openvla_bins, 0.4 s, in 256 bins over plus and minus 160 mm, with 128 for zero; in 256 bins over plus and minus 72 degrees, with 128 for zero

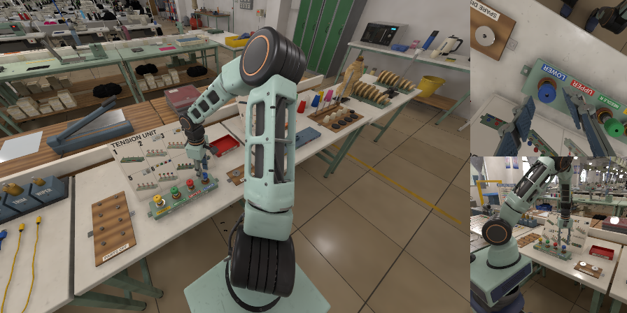R -151 67 778, -1 70 71, -22 69 -69, 50. Base. Camera 726, 0 -70 -71

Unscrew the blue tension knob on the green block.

129 140 141 129 128 128 49 128 128 128
